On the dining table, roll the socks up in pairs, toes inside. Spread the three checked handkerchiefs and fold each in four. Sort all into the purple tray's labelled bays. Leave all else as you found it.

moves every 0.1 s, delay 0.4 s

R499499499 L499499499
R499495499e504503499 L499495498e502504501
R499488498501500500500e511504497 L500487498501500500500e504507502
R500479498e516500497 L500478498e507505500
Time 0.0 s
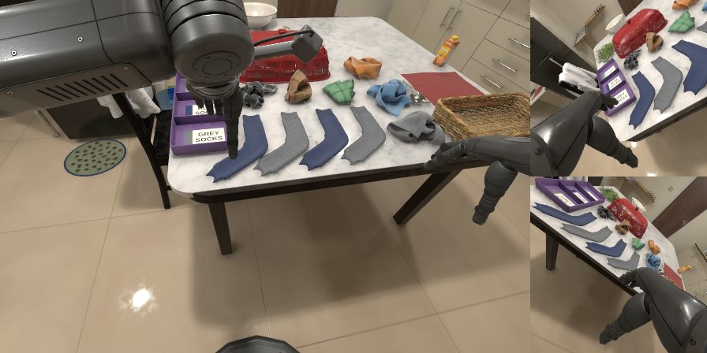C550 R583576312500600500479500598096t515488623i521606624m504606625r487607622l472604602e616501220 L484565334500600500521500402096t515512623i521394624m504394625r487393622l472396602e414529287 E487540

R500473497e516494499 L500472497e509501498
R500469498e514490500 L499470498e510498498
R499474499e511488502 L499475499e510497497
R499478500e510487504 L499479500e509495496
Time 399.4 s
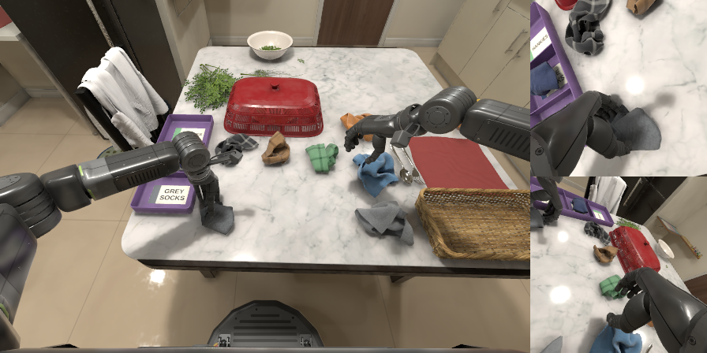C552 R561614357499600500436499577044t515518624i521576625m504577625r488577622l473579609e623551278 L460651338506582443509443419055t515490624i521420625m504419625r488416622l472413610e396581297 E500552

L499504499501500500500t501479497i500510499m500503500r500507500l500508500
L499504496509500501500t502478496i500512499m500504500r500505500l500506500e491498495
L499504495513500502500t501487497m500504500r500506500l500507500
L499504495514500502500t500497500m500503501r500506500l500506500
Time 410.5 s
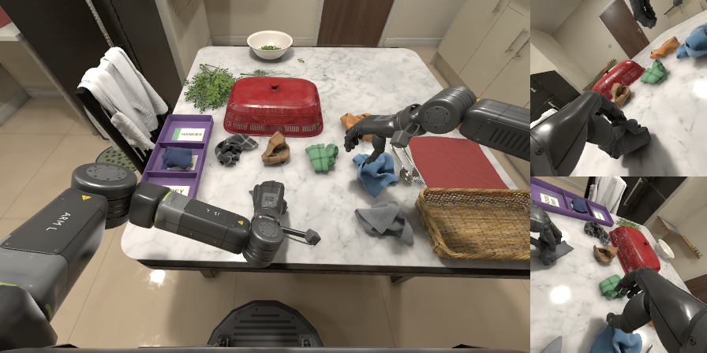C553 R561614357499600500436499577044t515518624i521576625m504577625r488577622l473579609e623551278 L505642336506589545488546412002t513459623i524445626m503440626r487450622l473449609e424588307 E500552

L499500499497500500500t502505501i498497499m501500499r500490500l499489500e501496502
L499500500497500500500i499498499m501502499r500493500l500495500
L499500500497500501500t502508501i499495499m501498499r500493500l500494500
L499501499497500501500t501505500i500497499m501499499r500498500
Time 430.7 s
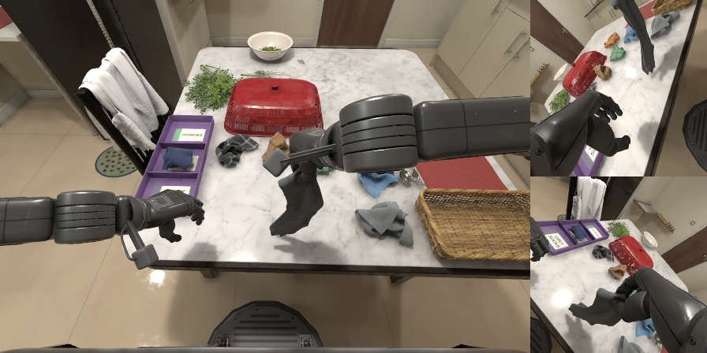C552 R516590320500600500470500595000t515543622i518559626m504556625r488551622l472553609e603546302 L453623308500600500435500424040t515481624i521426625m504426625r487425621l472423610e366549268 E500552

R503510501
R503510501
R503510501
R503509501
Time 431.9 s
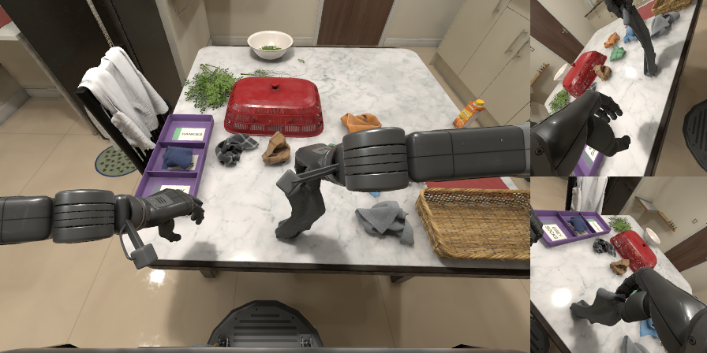C552 R519601321500600500470500595000t515543622i518559626m504556625r488551622l472553609e606552299 L453622308500600500435500424040t515481624i521426625m504426625r487425621l472423610e366548268 E500552

hold
hold
hold
hold
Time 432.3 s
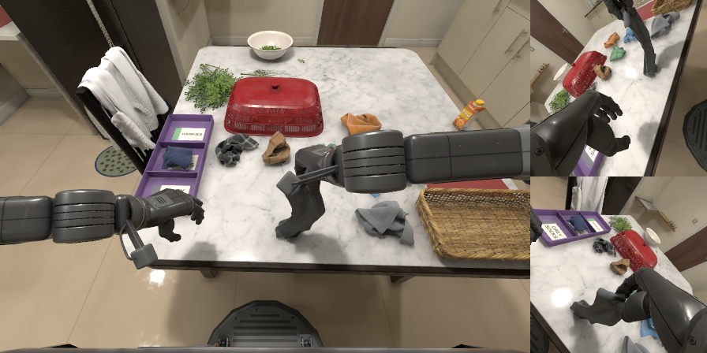C553 R519601321500600500470500595000t515543622i518559626m504556625r488551622l472553609e606553299 L453622308500600500435500424040t515481624i521426625m504426625r487425621l472423610e366548268 E500552

hold
R503501504
R505503508
R506505511
R506506511
R506506510500499500500
R506507510
R507509510501500500500
R507510510501502500500
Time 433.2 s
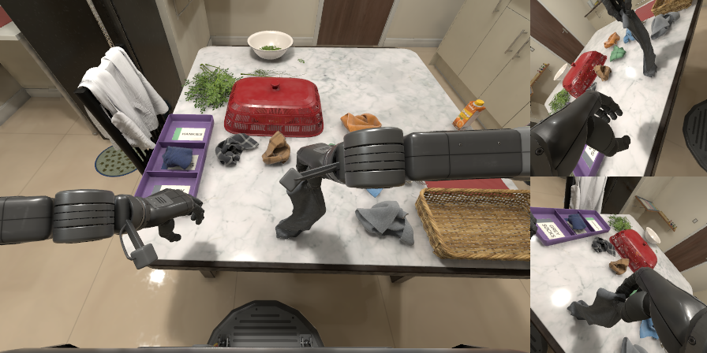C552 R521603325500600500470500595000t515543622i518559626m504556625r488551622l472553609e608554297 L453622308500600500435500424040t515481624i521426625m504426625r487425621l472423610e366548268 E500552

R507511509
R507513509500502500500
R507514509e503503497
R507514509500502500500
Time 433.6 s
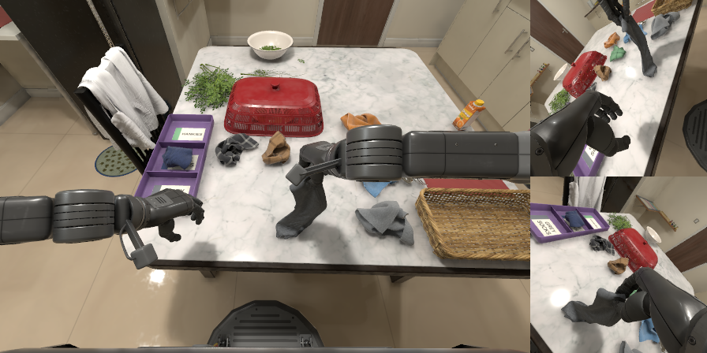C553 R523606328500600500469500595000t515543622i518559626m504556625r488551622l472553609e610555295 L453622308500600500435500424040t515481624i521426625m504426625r487425621l472423610e366548268 E500552

R506512509
R505512509500502500500
R504511510
R503511510500502500500
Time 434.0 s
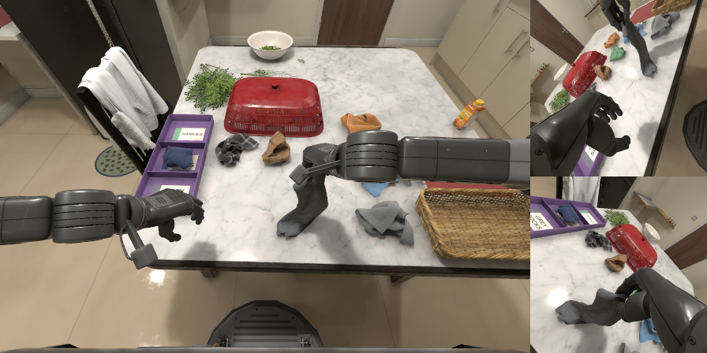C553 R526612333500600500472500596000t514543622i518559626m504556625r488551622l472553609e611557294 L453622308500600500435500424040t515481624i521426625m504426625r487425621l472423610e366548268 E500552

R503511509
R503510508500502500500
R502506505
hold
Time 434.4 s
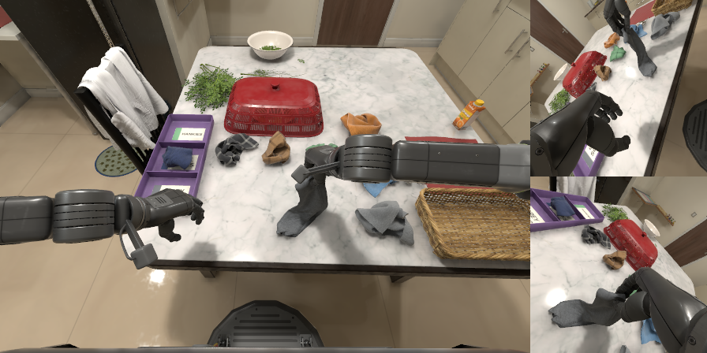C553 R528617336500600500474500597000t514543622i518559626m504556625r488551622l472553609e611559294 L453622308500600500435500424040t515481624i521426625m504426625r487425621l472423610e366548268 E500552

hold
hold
hold
hold
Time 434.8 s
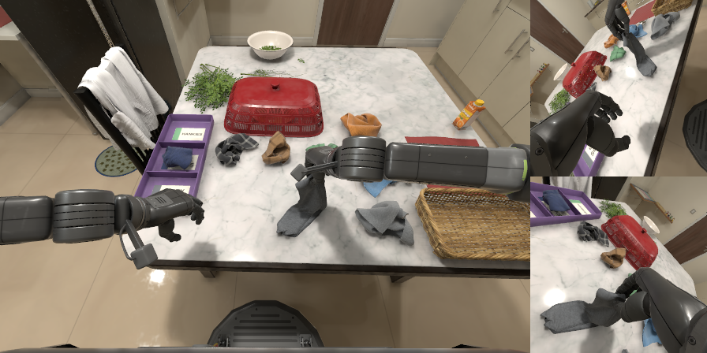C553 R529621340501600500476500597000t514543622i518559626m504556625r488551622l472553609e610561294 L453622308500600500435500424040t515481624i521426625m504426625r487425621l472423610e366548268 E500552

R502506506
R502512511500501501500
R502515514
R502514514500502500500
R502514514
R501514513501502500500
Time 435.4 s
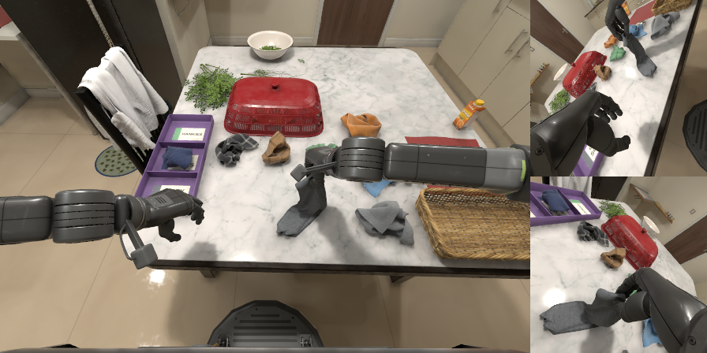C552 R529623341500600500477500597000t514543622i518559626m504556625r488551622l472553609e610563294 L453622308500600500435500424040t515481624i521426625m504426625r487425621l472423610e366548268 E500552

R500514512e494504504
R500514512500502501500
R500513513
R499513512500502500500
